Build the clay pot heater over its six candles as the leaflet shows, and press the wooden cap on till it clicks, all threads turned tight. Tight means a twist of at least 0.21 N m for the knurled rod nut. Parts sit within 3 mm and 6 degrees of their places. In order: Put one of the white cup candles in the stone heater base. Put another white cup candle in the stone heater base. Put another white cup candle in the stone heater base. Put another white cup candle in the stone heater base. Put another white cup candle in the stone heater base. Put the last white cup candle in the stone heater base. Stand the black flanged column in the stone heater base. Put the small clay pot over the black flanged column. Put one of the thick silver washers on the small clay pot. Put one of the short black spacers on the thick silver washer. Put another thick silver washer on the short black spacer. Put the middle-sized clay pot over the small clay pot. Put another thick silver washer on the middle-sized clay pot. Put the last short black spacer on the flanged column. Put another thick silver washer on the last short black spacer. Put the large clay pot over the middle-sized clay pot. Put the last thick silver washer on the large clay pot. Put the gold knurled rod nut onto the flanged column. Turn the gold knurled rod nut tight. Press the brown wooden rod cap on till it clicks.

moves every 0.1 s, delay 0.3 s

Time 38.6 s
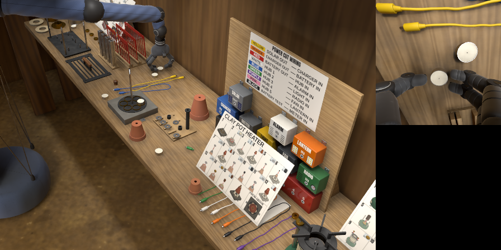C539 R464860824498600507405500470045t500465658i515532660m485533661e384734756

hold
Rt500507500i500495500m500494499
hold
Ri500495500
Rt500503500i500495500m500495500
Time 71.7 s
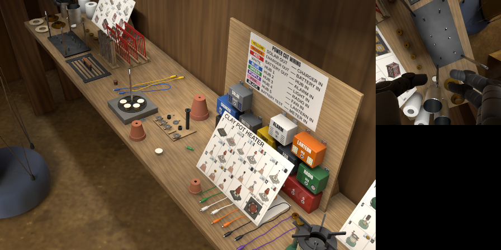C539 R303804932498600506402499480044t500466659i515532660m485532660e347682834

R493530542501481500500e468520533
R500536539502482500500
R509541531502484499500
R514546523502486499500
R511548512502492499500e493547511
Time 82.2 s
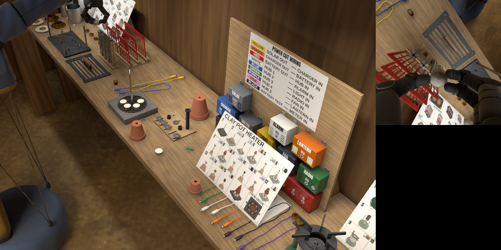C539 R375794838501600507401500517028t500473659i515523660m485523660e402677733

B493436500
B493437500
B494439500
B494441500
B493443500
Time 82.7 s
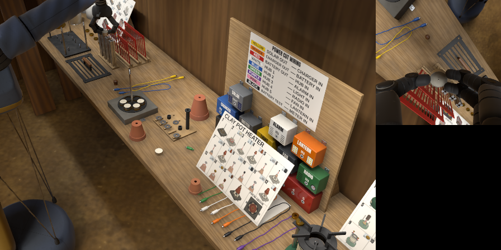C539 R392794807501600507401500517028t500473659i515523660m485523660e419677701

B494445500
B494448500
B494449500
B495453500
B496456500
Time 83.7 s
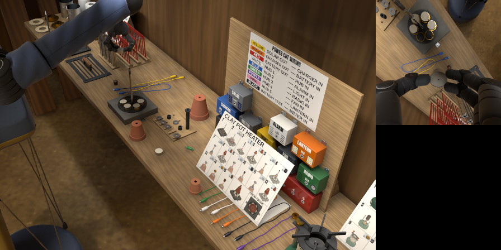C539 R418795760501600507401500517029t500472660i515523660m485523660e445677655

B497478500
B498482500
B499487500
B499491500
B499495500
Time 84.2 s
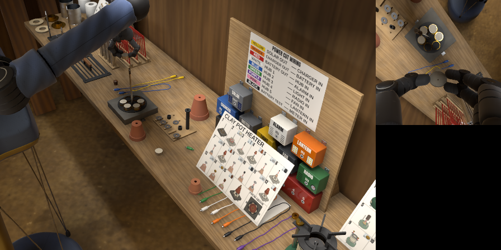C539 R425794748501600507401500517029t500472660i515523660m485522660e451677643

hold
hold
hold
hold
Rt500508497m500495498
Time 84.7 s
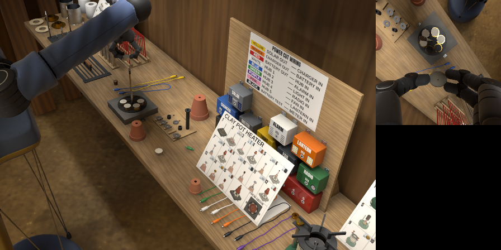C539 R426794746501600507401500517029t500472660i515523660m485522660e453677641

hold
hold
hold
R498499501500497500500
R498499502500494500500
R498499502500490500500
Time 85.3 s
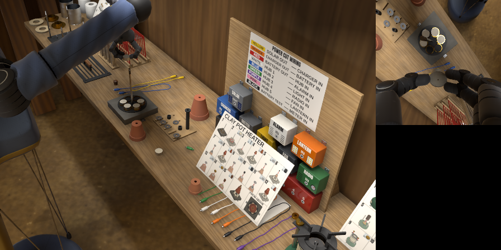C539 R426794746501600507401500517029t500472660i515523660m485523660e453677640

R498500503500487500500
R498501504500484500500
R497501504500483500500
R497502504500482499500
R497503504500481499500
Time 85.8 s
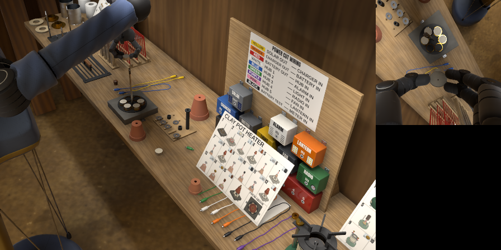C539 R426795748500600507400500500029t500472660i515523660m485523660e452676641

R496503503500481500500
R497503503500482500500e494497505
R497503503500482500500
R497504503500481500500
R497504503501481500500
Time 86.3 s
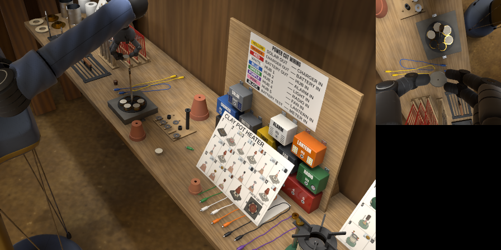C539 R425797750498600506406500466029t500472660i515523660m485523660e449674644

R498504502501482500500
R497504502500482500500
R497505502500481500500
R497505502500481500500
R498505502500482500500e490498509
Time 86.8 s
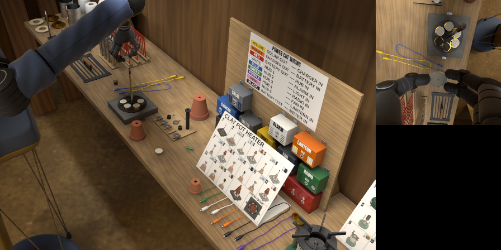C539 R424799751496600506423500436029t500472660i515523660m485523660e446672646

R498505501500482500500
R497506501500481500500
R498506501500481499500
R498506501500482499500
R497506500500482500500
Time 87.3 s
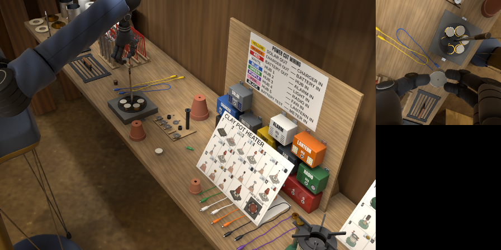C539 R423803752494600503450500413029t500472660i515523660m485523660e442670649

R497506500500481500500e497508506
R499507500500481500500e500512505
R499507500500482500500e499511505
R499507500500482500500e501513504
R498507499500483500500e501514505
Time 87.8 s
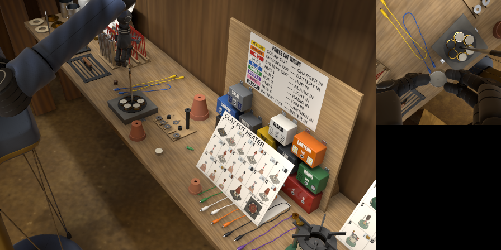C539 R422807752493600501484500401029t500472660i515523660m485523660e439672652

R498504499500489500500
hold
hold
hold
hold
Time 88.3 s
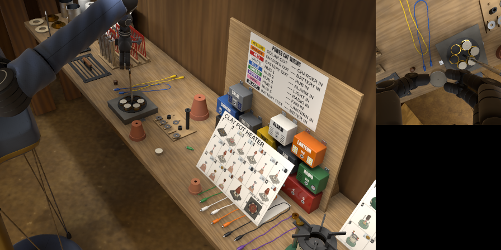C539 R423811752493600499511500401029t500472660i515523660m485523660e439675653

hold
R499499499
R500499499
R500499499
hold
hold
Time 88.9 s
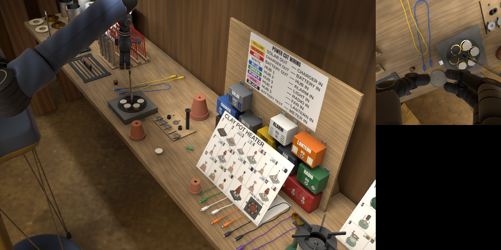C539 R423811752493600499511500401029t500472660i515523660m485523660e439675653

R498502499500492500500e499506503
R498506499500484500500e500513505
R499509498500481500500e499513506
R499509498500481500500e499512505
R498509498500481499500e500514505
R498509497500482499500
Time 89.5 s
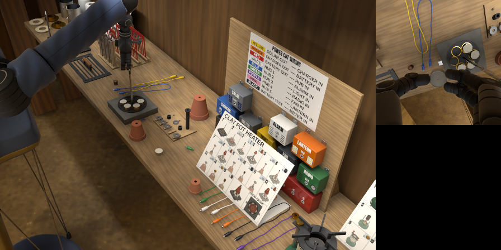C539 R423813752493600498525500403029t500472660i515523660m485523660e439677654

R498508497500482500500e497507505
R498509496500481500500e500513504
R499510496500481500500e500513504
R499510496500481500500e501513503
R499510495500482500500e502513502
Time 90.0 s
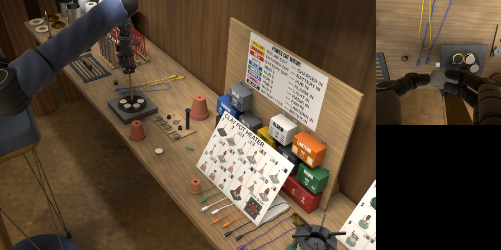C539 R423818751494600496557500418029t500472660i515523660m485523660e439682655

R499510494500482500500e500510503
R499510494500482499500e502514502
R499511493500481499500e503516502
R499513492500481500500
R500512492500481500500e501510502
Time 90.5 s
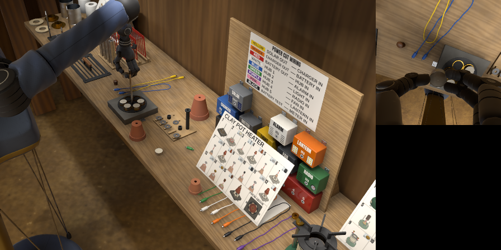C539 R423824748496600494582500443029t500472660i515523660m485523660e441687656

R500512492500482500500e504514500
R500513490500482500500e503511500
R500514489500482500500t500508496i500492496e501505500
R500514488500482500500e500503501
R501515487500482500500
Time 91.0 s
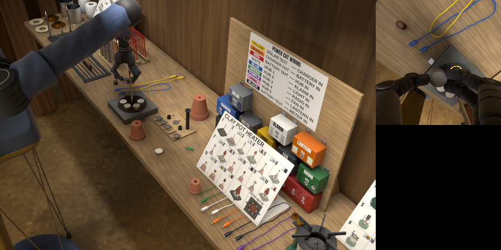C539 R423831744498600493597500475029t500472660i515523660m485523660e443691655

R501515486500483500500
R501513487500486499500
R500510490500489500500
R500507491500493500500
R499504494500496500500
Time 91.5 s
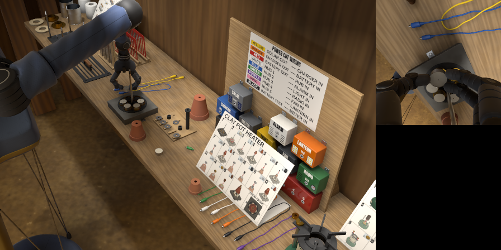C539 R424840737500600493600500508028t500472659i515523660m485523660e443691655

R499501498500498500500
hold
hold
hold
R500501500
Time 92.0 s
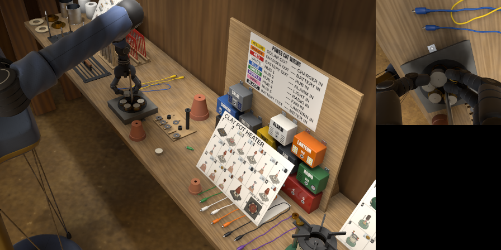C539 R424843734501600493598500518028t500472659i515523660m485523660e444691654

R502504500
R501505500
R500505500
R499506499
R499507499
R499505499
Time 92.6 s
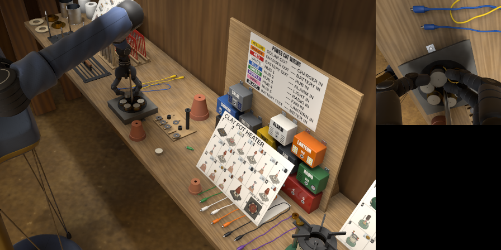C539 R425845734501600493598500518028t500472659i515523660m485523660e444693655

R499504499
R499503498
R499503498
R499502499
R498501500
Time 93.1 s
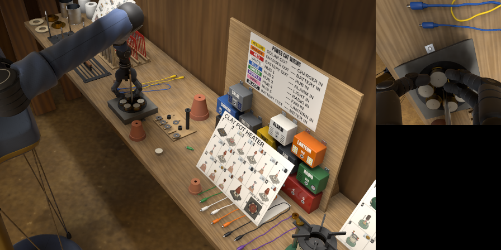C539 R425849734501600493598500518028t500472659i515523660m485523660e444695655

R498500500
hold
hold
Rt500504499i500496498m500497499
R499499500500499500500t500499500i500499500m500499500
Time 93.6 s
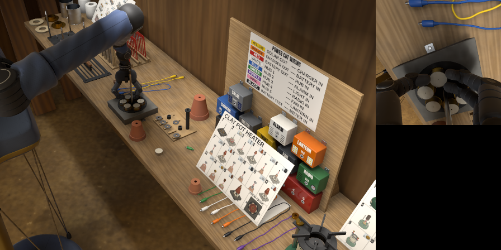C539 R425850734501600493598500518028t500472659i515523660m485523660e444696655

Rt500498500i500501500m500502500
Rt500497500i500503500m500503500
Rt500497500i500505500m500504500
Rt500493502i500509500m500509500
Rt500496500i500507500
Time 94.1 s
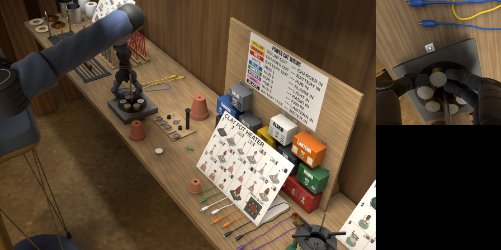C539 R425850734501600493598500519032t500470659i515524660m485524661e444696655

Rt500498499m500505499
R499497500t500501498
R499494500t500501499
R499489499
R498484499
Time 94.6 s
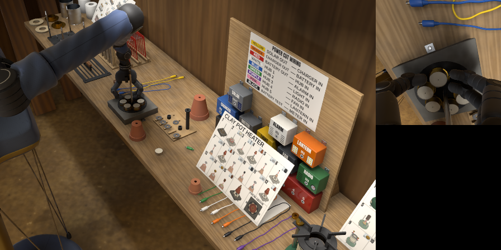C539 R425850734501600493598500518045t500465659i515532660m485532660e444696655

R506483502500502500500
R519486506499504499500
R533489507499507499500
R542490505498510500500
R549490498498513500500
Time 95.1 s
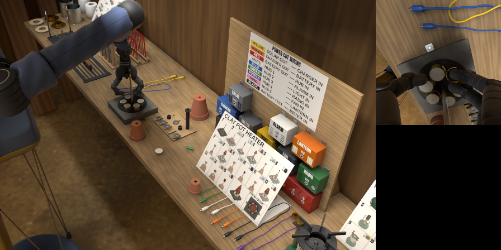C539 R429843735502600493599500516044t500466658i515533660m485533660e445692654

R547492488498516500500
R544494477498517500500
R537497467498517500500
R531499459498517499500
R525501454498516500500
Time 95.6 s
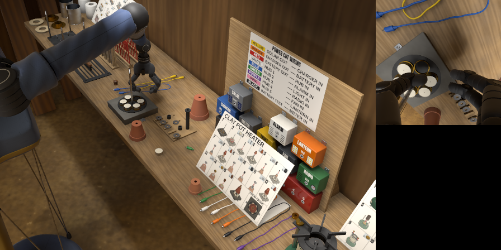C539 R454839731498599489600501490044t500466658i515533660m485533660e452693647

R519501452498515500500
R515502451498514501500e530510459
R512503450498512501500e531517455
R510504448498511501500e528515455
R508505448498510501500
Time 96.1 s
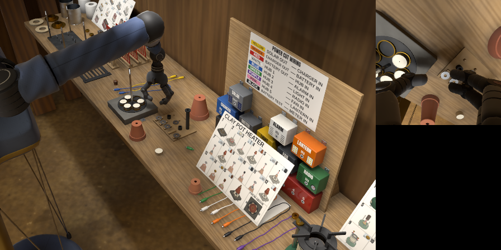C539 R467840707495599487592500462044t500466658i515533660m485533660e469693626

R506504449498509501500
R504505449498508501500
R503505448498507501500
R502506448498505501500e516511455
R502506448498503501500e516518451
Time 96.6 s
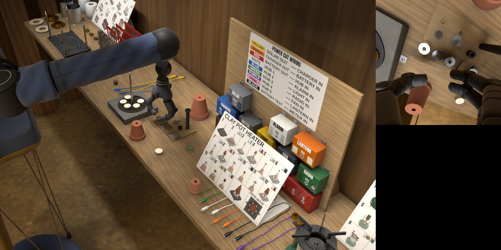C539 R472843678491599486584500445044t500466658i515533660m485533660e482697600

R501507449
R500507452
R499506458498500501500
R498505465
R498504475
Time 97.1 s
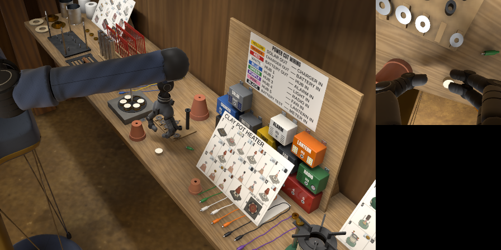C539 R473847651489598485581500441044t500466658i515533660m485533660e489701575

R498503483
R498501491
hold
hold
hold
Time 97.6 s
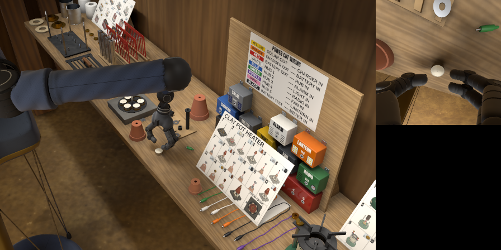C539 R472850638488598484581500441044t500466658i515533660m485533660e491702565

hold
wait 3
R496507502
R494515503
R496518502
R498515500
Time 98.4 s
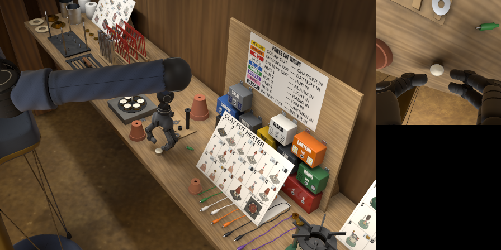C539 R472850638488598483581500441044t500466658i515533660m485533660e491703565

R498512499
R499507500
R499503500
hold
hold
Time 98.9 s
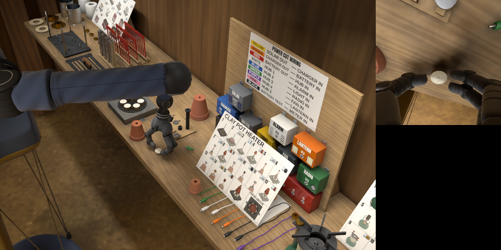C539 R471859639488598483581500441044t500466658i515533660m485533660e491709568

hold
Rt500506500i500495499m500495500
hold
Rt500505500i500495500m500495500
Rt500503500i500495500m500495500
Rt500502500i500495500m500495500
